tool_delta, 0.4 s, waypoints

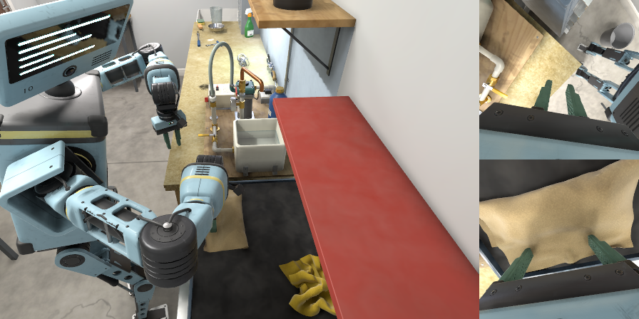R -83 733 549, -1 100 -1, 7 0 -100, 108. L -245 646 805, 0 100 -1, -86 -1 -52, 28. Base. Camera 746, 0 67 74, 100 0 0

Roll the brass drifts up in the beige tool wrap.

R499500502500500500500 L500500500 B500500500
